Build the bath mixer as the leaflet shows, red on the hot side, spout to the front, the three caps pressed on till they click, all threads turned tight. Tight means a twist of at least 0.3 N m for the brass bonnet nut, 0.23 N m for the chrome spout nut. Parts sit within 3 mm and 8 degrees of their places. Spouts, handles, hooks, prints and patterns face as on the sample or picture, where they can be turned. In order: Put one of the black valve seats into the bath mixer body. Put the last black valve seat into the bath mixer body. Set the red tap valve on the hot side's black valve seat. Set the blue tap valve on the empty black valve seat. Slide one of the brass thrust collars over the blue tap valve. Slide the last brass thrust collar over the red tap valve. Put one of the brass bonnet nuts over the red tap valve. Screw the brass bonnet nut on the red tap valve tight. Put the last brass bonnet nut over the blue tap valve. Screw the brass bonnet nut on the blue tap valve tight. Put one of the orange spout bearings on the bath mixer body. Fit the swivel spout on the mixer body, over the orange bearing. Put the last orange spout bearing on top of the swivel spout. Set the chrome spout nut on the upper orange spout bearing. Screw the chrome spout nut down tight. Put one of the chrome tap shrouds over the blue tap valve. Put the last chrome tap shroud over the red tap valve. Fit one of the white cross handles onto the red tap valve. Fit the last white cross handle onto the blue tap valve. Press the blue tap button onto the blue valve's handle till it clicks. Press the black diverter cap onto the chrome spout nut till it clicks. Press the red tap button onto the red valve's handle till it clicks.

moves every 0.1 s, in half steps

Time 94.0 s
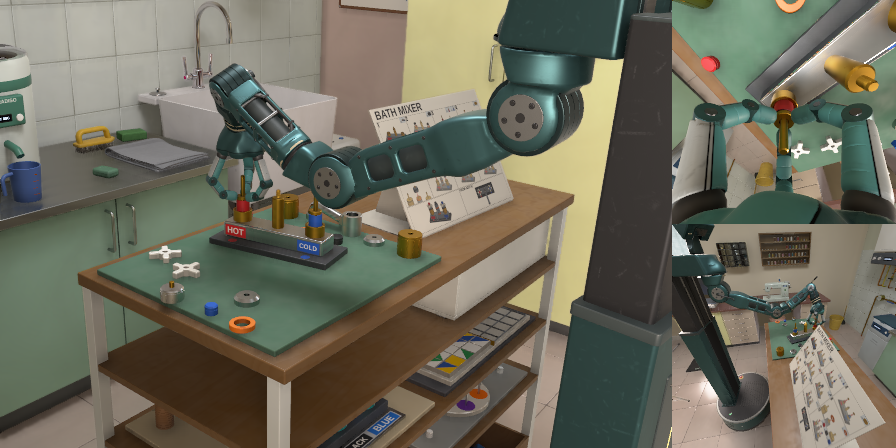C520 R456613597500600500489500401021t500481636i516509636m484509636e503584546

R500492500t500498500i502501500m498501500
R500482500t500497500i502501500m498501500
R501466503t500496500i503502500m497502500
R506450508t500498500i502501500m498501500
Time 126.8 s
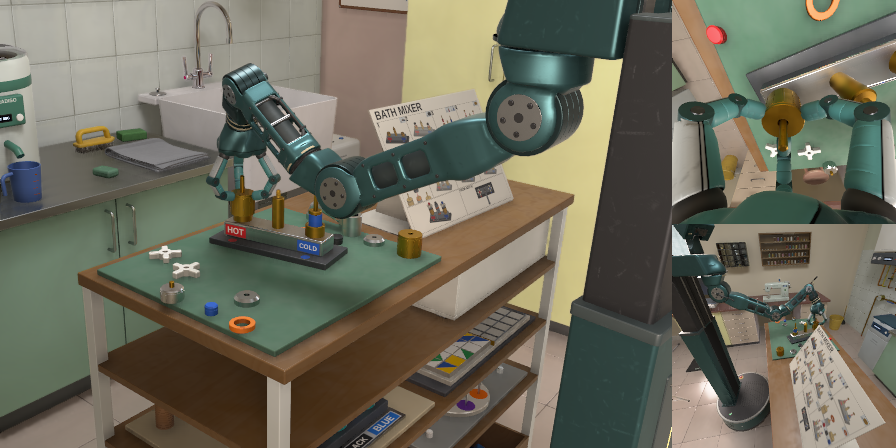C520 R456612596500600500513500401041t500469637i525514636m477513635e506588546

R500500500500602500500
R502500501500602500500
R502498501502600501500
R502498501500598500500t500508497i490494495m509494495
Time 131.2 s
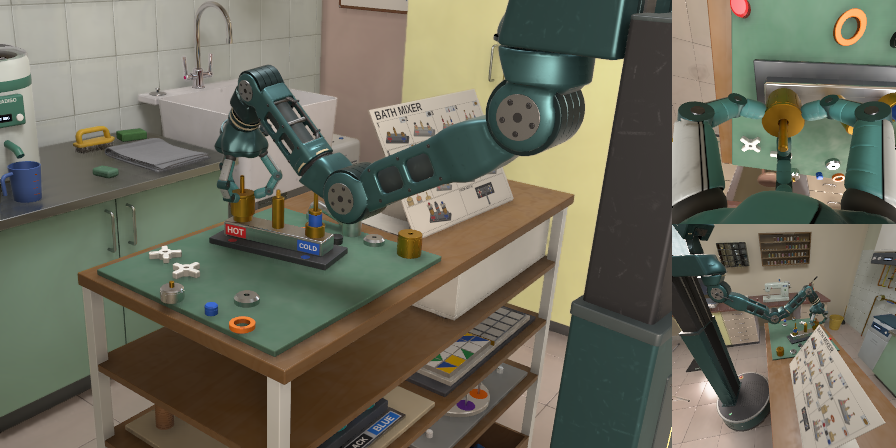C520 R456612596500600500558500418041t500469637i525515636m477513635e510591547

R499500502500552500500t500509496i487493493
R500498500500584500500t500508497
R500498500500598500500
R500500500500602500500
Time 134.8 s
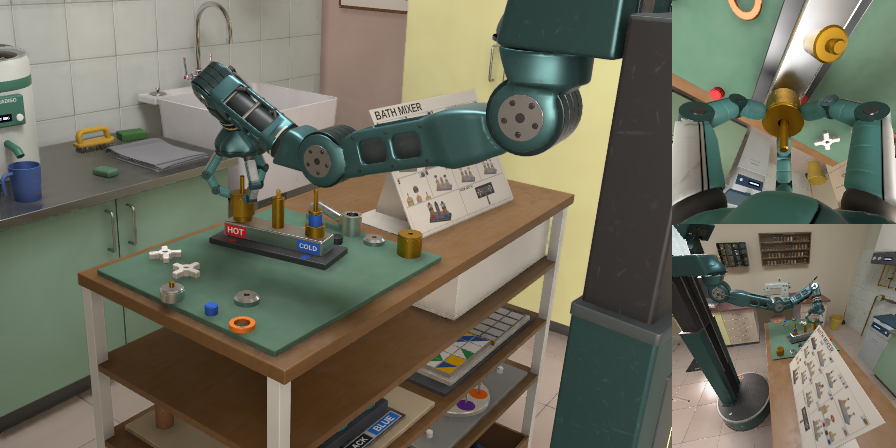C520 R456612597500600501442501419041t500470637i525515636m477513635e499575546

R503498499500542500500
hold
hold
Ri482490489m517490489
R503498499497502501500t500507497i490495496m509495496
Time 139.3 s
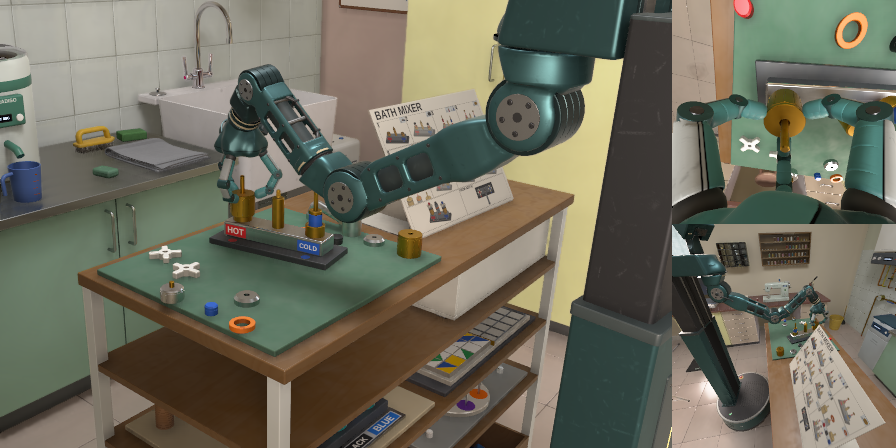C520 R456612597500600501560500420044t500470637i527516637m474515637e510591548

R501500498499510502500t500503498i492496496m508495495
R501500498500534500500t500510495i484491491m516491490
R500500500500560500500t500516492i480488487m520489487
R500500500500574500500i482489489
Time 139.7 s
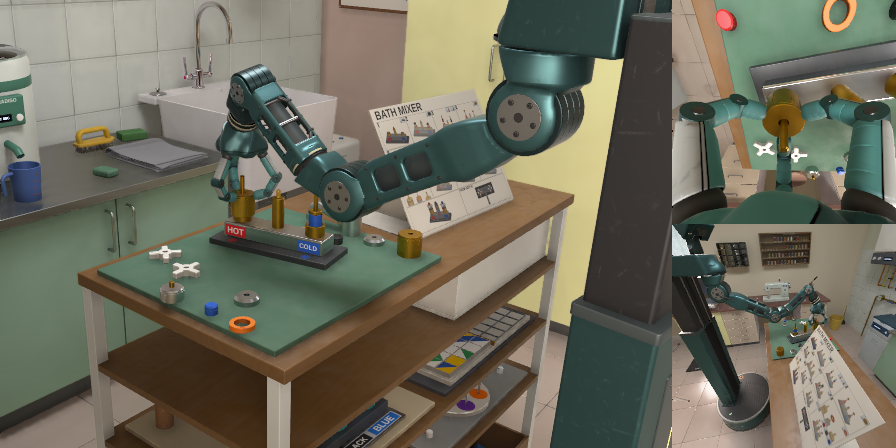C520 R456612596500600500534500406041t500471637i525514636m476514635e508590546

R500500500500576500500
R500500500500574500500
R501500498500574500500
R501500498500576500500
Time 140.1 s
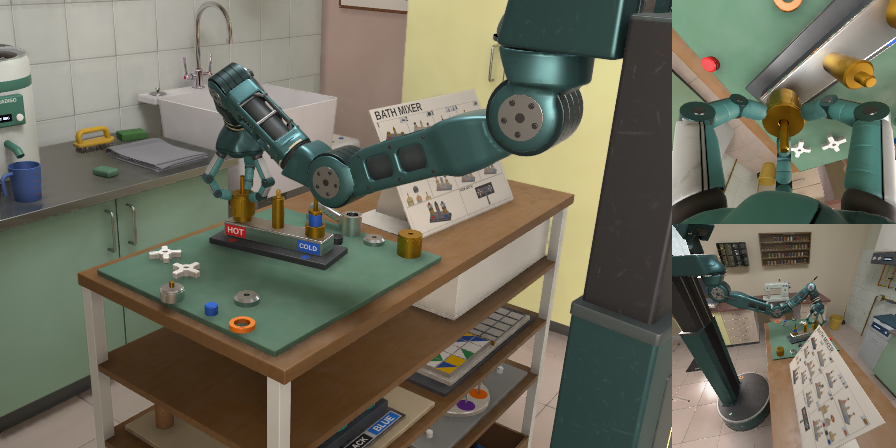C520 R456612596500600500480500402041t500471637i525514636m476514635e503584546

R501500498500576500500
R501500498502574501500
R501498498502570501500
R503498499500544500500
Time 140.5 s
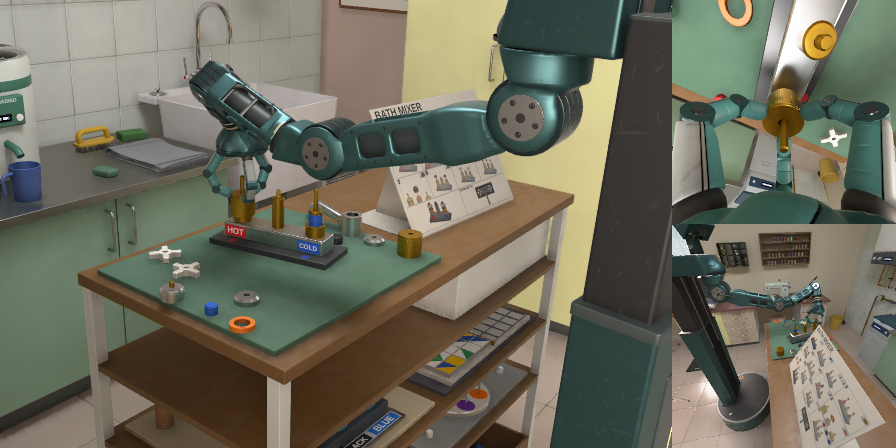C520 R456612597500600501435501424041t500471637i525514636m476514636e498573547

R503498499500518500500
hold
hold
R501500498498500499500t500511494i487492492m515491491
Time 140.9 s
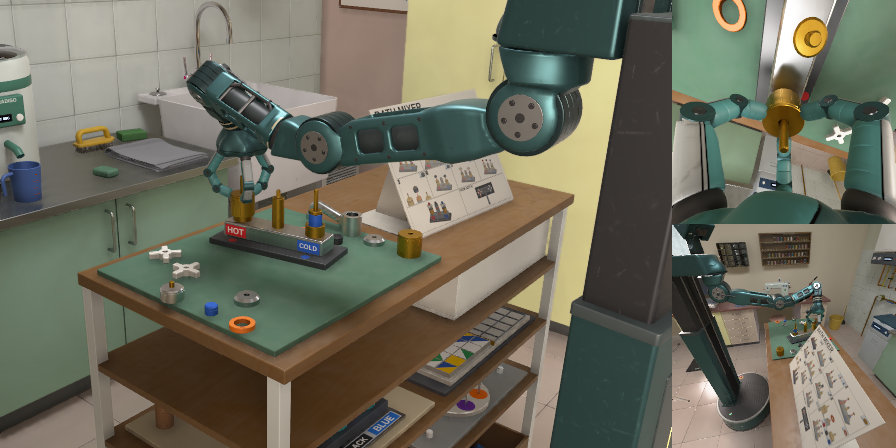C520 R456612597500600501432501427041t500471637i525514636m476514636e498570548

R499500497498496499500t500504498i495497498m505497498
R499500497500462500500t500499500i500500501m500500501
R499500497500424500500t500499500i501501500m499501500
R501500498500404500500t500498500i502501500m499501500
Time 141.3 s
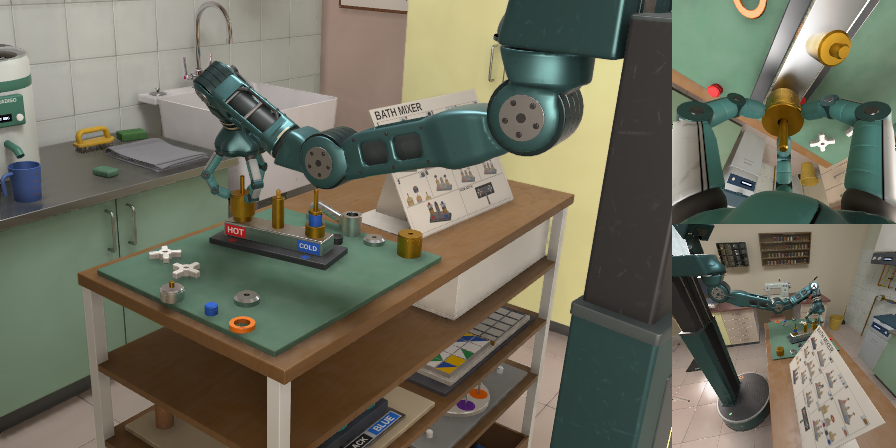C520 R456612596500600500460500408045t500468637i526515636m475515637e499576546

R500500500500400500500t500499500i502501500m498501499
R499500502500402500500t500498501i503502503m497502501
R499500502500404500500i502501502
R502500501500402500500
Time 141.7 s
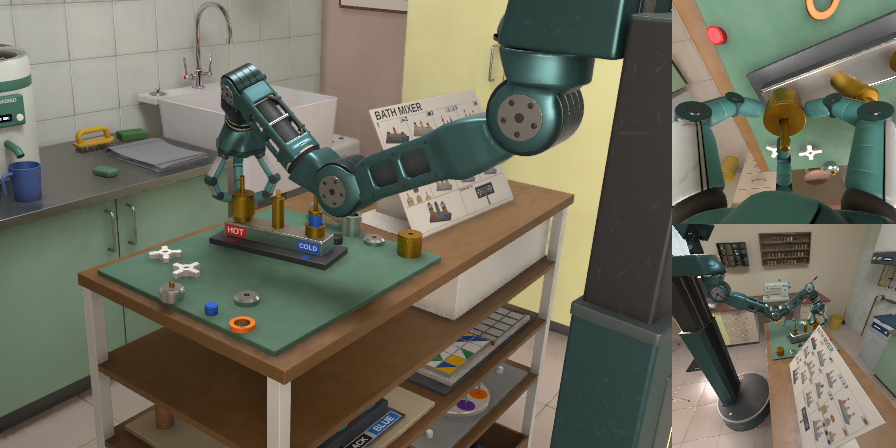C520 R456612596501600500530500405050t500466638i529517638m472516637e506588546

R502500501500408500500t500504498i498499498m503498499
R502500501502444501500t500506498i496498498m504498499
hold
R501500498499500502500t500498501i501500500m504497500
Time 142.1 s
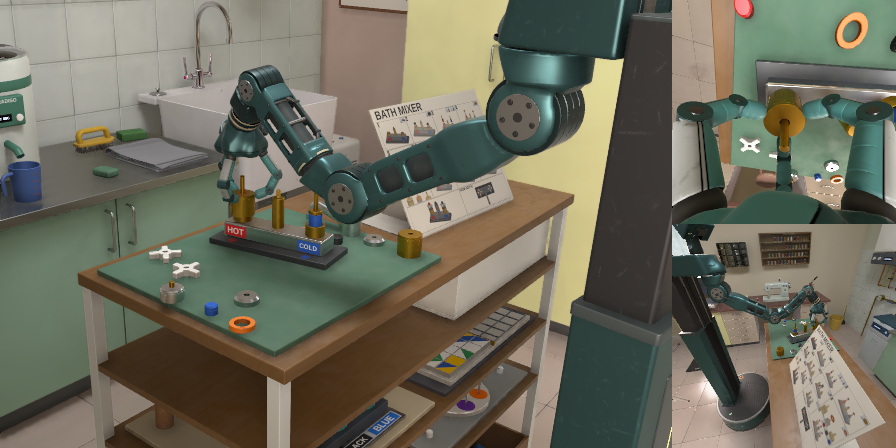C520 R456612596500600501560501420044t500470637i527516637m475515637e510591547

R501500498498510499500t500501500i497498499m504498498
R502500501498534499500t500508496i488493494m511493493
R502500501500560500500t500515492i481489488m517490488
R500500500500574500500t500515492i481489488m518489488
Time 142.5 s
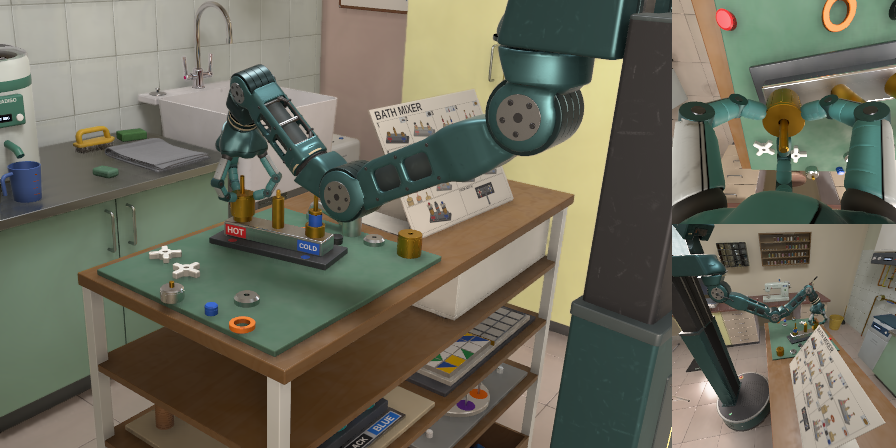C520 R456612596500600500534500406041t500470637i525514636m477514635e508590546

R500498500500576500500
R500498500502576501500
R501498498502576501500
R501498498500574500500
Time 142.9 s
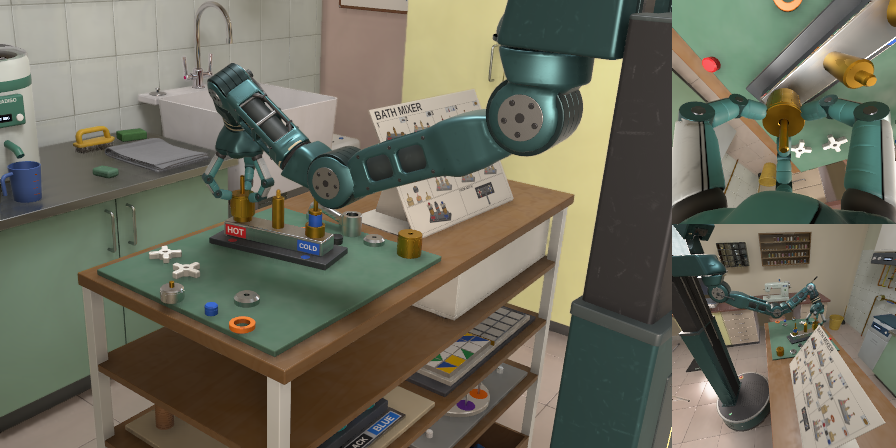C520 R456612596500600501480501402041t500470637i525514636m477514635e503584545

R501498498500574500500
R503498499500576500500
R503498499500570500500
R503498499500544500500
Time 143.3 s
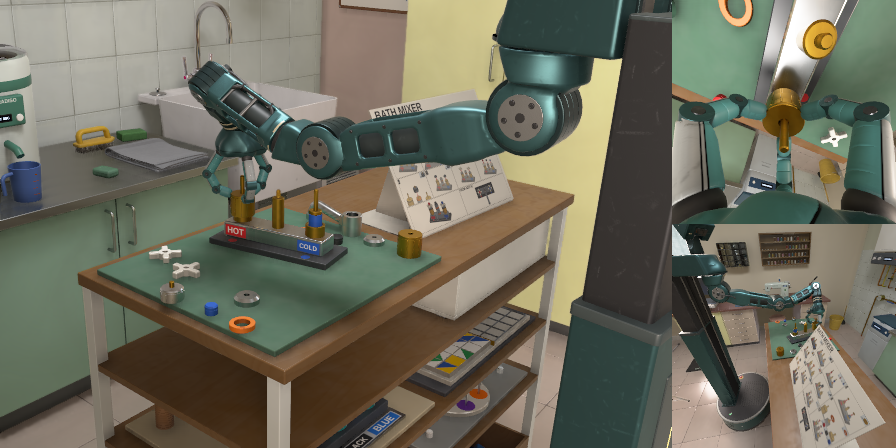C520 R456612597500600501435501424041t500470637i525514636m477514635e498572547

hold
hold
hold
R501498498500502500500t500508496i491494495m510494495
R501498498499498502500t500500501i499500500m501500500
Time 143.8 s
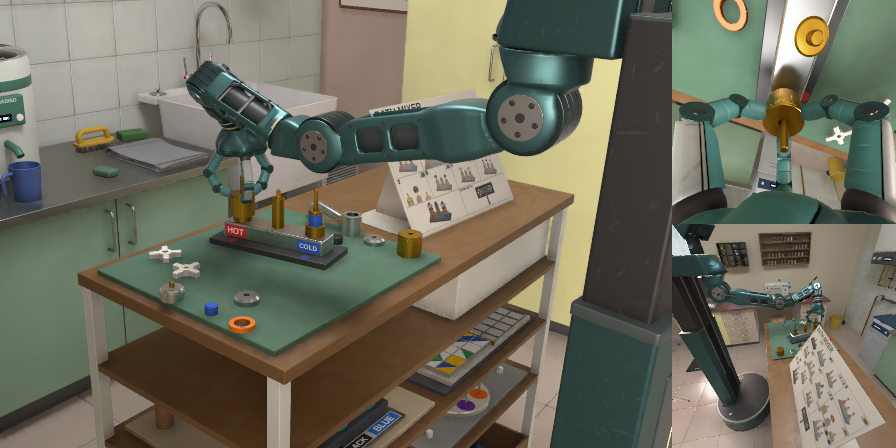C520 R456612597501600501432501427041t500470637i525514636m477514635e498569548

R501498498497464501500t500499500i501500500m499500500
R501500498498426499500t500498500i501501500m499501500
R501500498500406500500t500498499i501501499m499501499
R500500500500402500500t500498501i502501501m498501499
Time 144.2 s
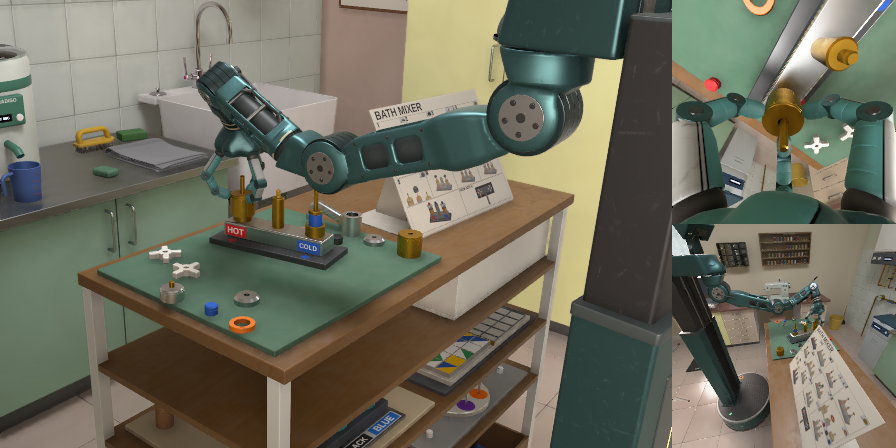C520 R456612596500600500469500405045t500467637i527515636m475515636e501580546

R500500500500402500500t500497502i503502503m498501501
R500500500500402500500t500498501i502501502m497502502
R502500501500402500500t500500501m498501503
R502500501502410501500t500505498i498499498m503499500
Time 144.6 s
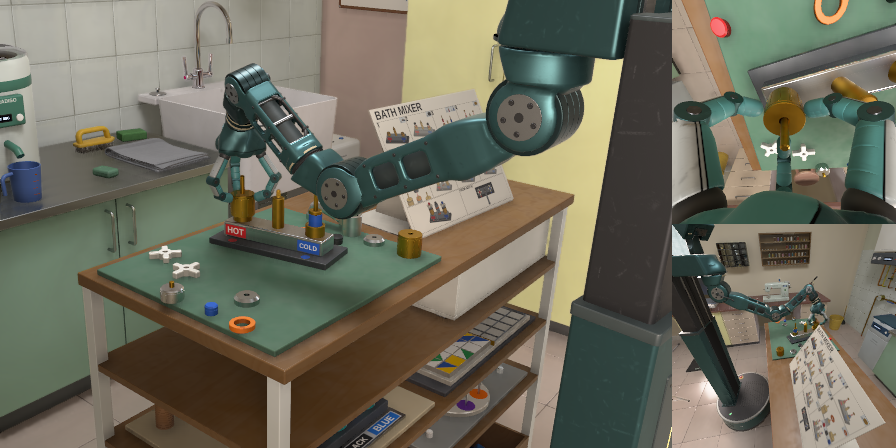C520 R456612596500600500539500408051t500465639i529517638m472516638e507589546

R502500501502444501500t500507498i496498498
R502500501
R500500500498500499500t500498500i501500500m504497499
R501500498498510499500i499499499m501499499
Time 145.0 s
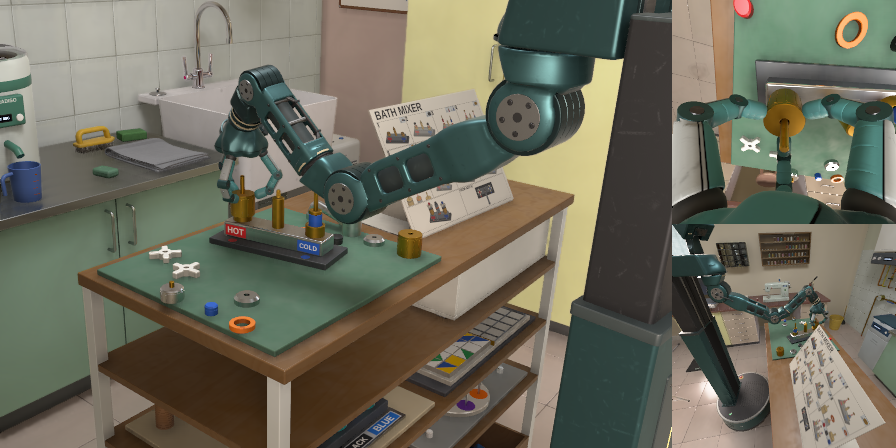C520 R456612596500600501560500420044t500470637i527516637m475515637e510591548

R501500498500534500500t500504498i490494495m509495495
R502500501500560500500t500512495i482490490m516491490
R499500502500572500500t500516492i479488486m520488486
R499500502502576501500i481489487
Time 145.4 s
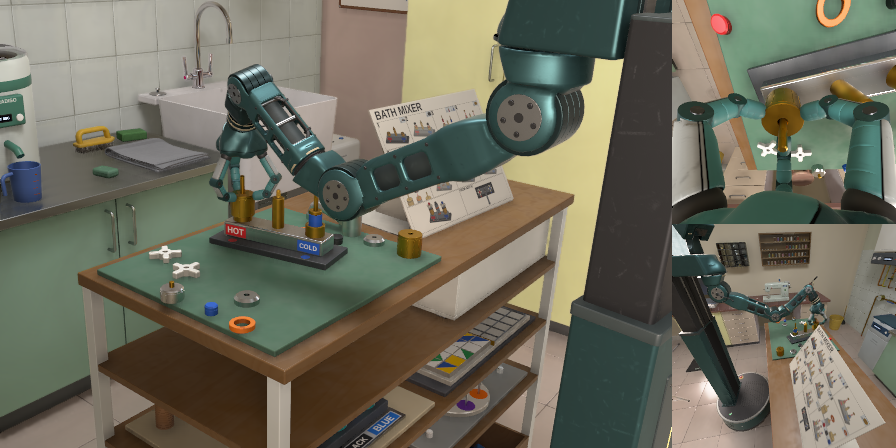C520 R456612596500600500528500404041t500469637i525514636m477513636e507589546

R499498502502576501500
R501498503500576500500i481489488
R502498501500576500500
R502498501500574500500
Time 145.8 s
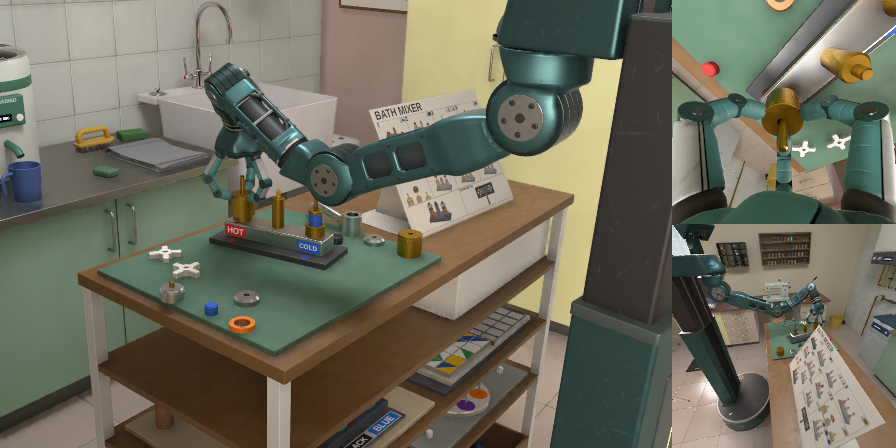C520 R456612596500600501473501404041t500469637i525514636m477513636e502582545

R502498501499574502500
R504498501499570502500
R504498499500546500500
R504498499500520500500
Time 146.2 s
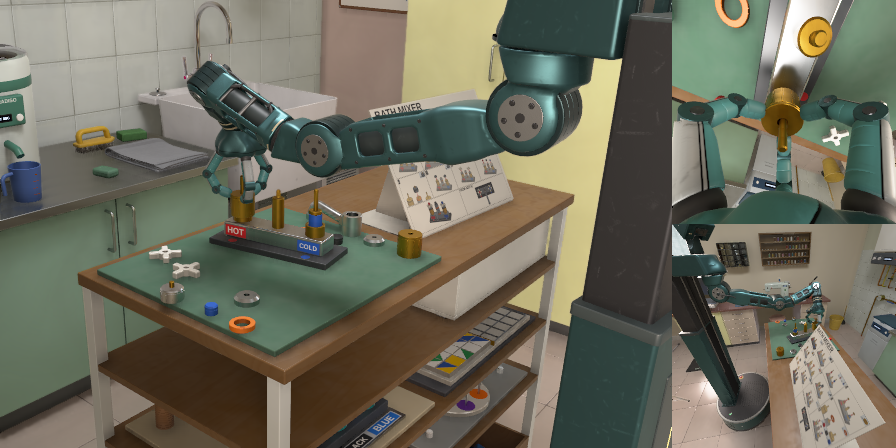C520 R456612596500600501434501425041t500469637i524514636m477513636e498571547

hold
hold
R502498501498504499500t500512494i486492492m514491491
R502498501498500499500t500504499i495497498m505497498
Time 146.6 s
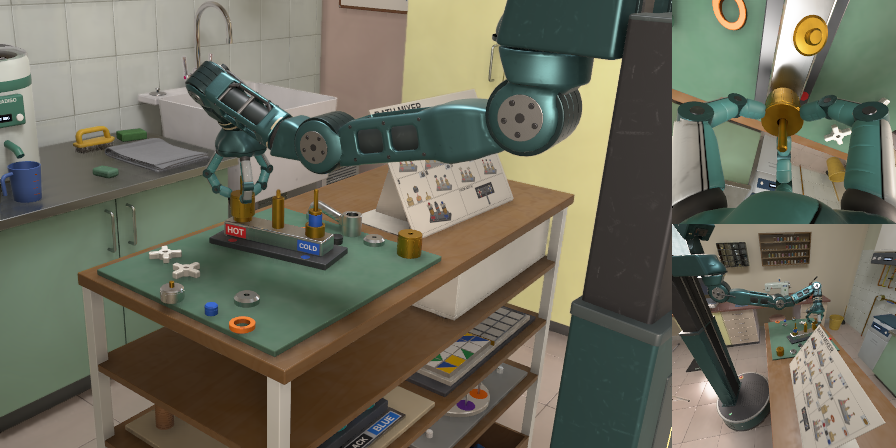C520 R456612596501600501432501426041t500469637i524514636m477513636e497569548

R502498501499466502500t500500501i500500501m500500501
R503500499499426502500t500498502i501500500m499501500
R503500499500406500500t500499502i501500499m498501499
R502502501500402500500t500498504i501501499m498501499
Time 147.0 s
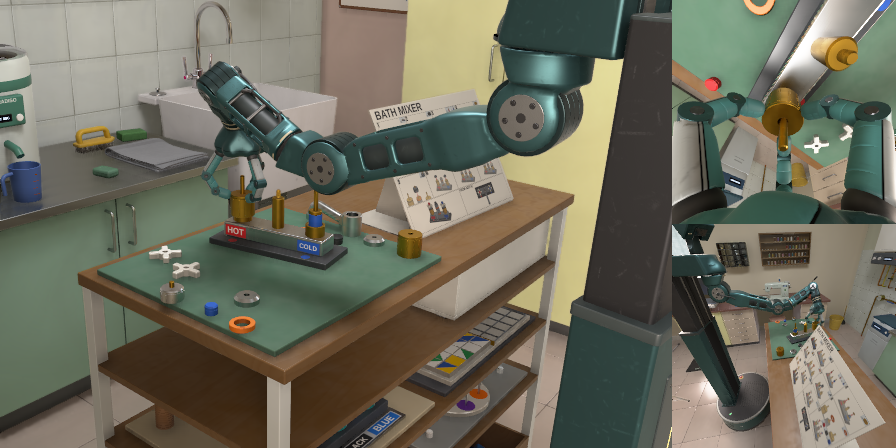C520 R456612596500600500469500405045t500467639i526515636m475514636e501580546

R499502502500402500500
R500500500500402500500t500500499
R500498500500402500500t500501498
R502500501500410500500t500504495i501500500m502499501
